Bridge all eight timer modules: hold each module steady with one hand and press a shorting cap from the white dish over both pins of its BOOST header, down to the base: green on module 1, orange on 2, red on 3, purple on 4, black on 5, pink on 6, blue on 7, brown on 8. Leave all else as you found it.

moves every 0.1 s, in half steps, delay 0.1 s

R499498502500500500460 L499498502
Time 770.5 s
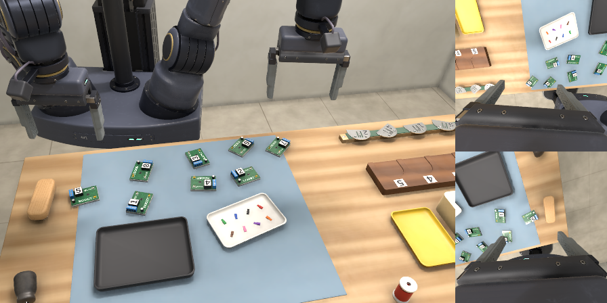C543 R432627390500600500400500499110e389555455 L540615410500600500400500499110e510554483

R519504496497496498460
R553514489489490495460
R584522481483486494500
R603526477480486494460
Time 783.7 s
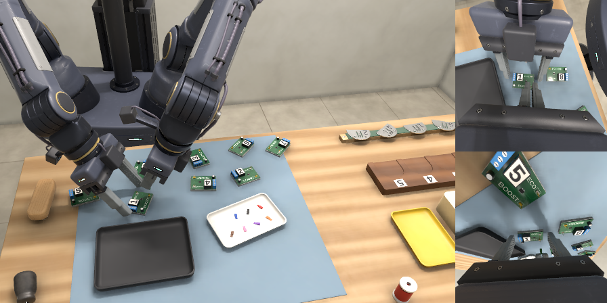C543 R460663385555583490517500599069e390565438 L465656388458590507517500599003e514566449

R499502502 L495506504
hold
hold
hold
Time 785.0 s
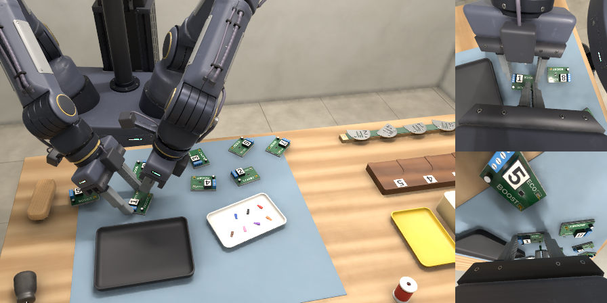C543 R460664385555583490517500599054e390565438 L465659389458590508518500598003e514567447

L499510502
L499510502
L499508502
L499506502
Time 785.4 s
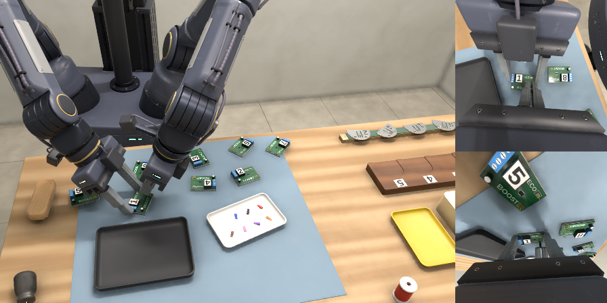C543 R460664385555583490517500599054e390565438 L465660389458590508518500598003e514567447

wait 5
R499498502501500498512 L499504502500500500510
hold
hold
hold
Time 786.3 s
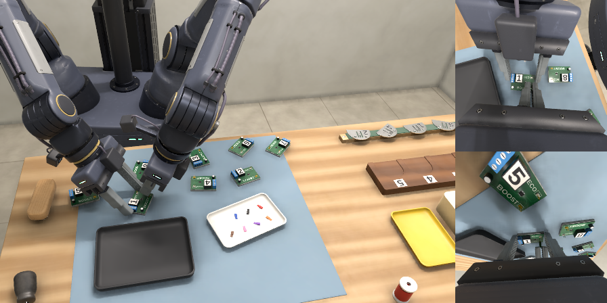C543 R460664385555583490517500598063e390565437 L465660389457590508518500598003e514567447

hold
hold
hold
hold
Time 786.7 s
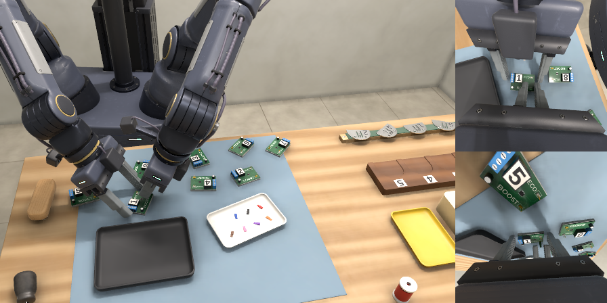C543 R460664385555583491517500598066e390565437 L465661389457590508518500598013e514567446

R496484502 L502484501
R494468501497498501500 L504466500501496498500
R494458501490484501500 L513450499509482497500
R496458500486468500460 L525446497519464493500
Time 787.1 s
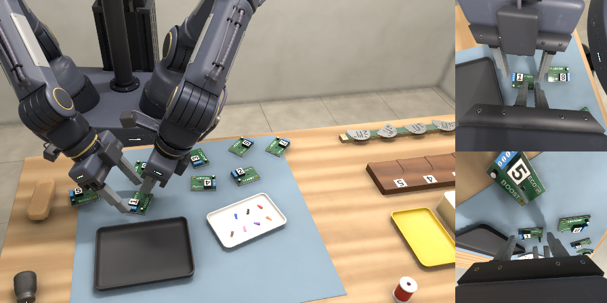C543 R459658385556583491512503599066e388563440 L466655388458590508512497599013e514565449

R495460497478454500460 L543452492530446491500
R496460495474446500460 L557462489535434490500
R500464493472444499460 L566474490536428488500
R503468492472444496467 L568482491536428485500
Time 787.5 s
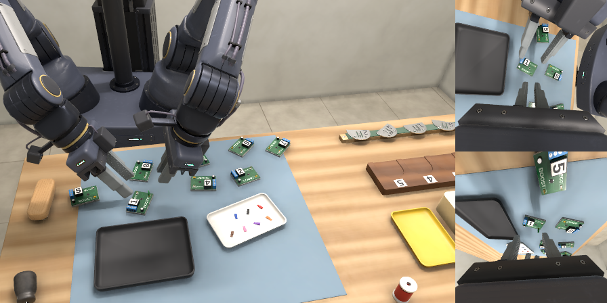C543 R459651384558582496480518596039e384563440 L476647386460591511472477593013e512564452

R503472492470442495500 L570490488536428485500
R503474492468442494500 L568498487536430485500
R504476491468440491500 L570502488534428484500
R505476489466440490500 L569504490534428481500
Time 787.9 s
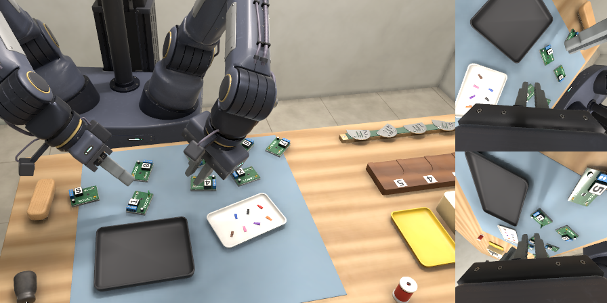C543 R460644381561579505440543567013e379566434 L494645383464592515422461549013e512565448

R505476489464438489500 L569508490534428481500
R505476489461436487500 L569514490534428481500
R506476487459434486500 L569518490532428480500
R508478488459432483500 L564518489529430481500
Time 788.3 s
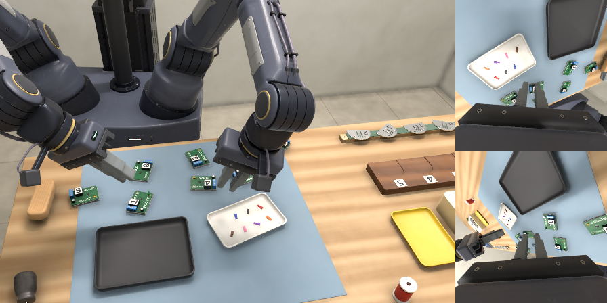C543 R461640378564576512424560525013e376570430 L507648381467592519406466498013e512568444

R508480488456432479500 L559522490526434481500
R508480488455434478500 L552524493525438480500
R508480488454436475500 L544526495524446482500
R508482488455438473500 L535528494520452484500
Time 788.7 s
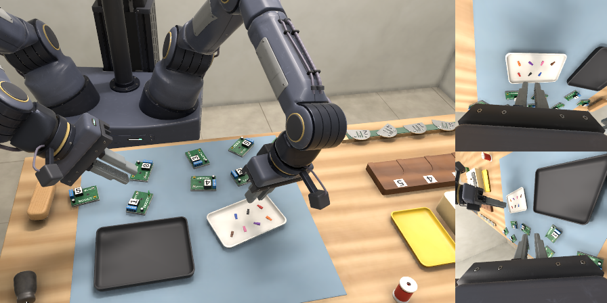C543 R463635375567570522441569459013e374579421 L521654379470592523418487444013e512575435

R508486488457442474500 L525528495515460488500
R508486491462448478500 L516524498511470490500
R506490494471464481500 L508518503507482493500
R502494497482478488500 L502512501503490495500
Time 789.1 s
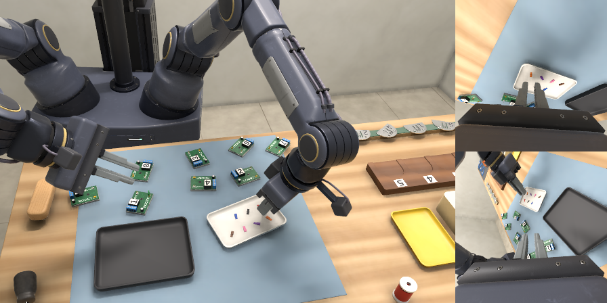C543 R465633373569566529472561426013e375585417 L525659378471592525433498426013e513578432

R500496500492488495500
hold
hold
hold
hold
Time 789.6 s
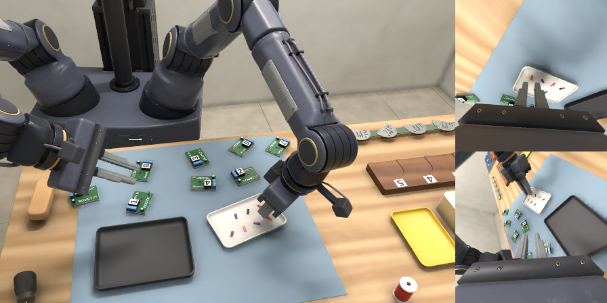C543 R465632372569565530480558421013e375587415 L525660377471593525435500424013e512579431

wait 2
L498508503
L498518503500500500487
L499516502
L498508499
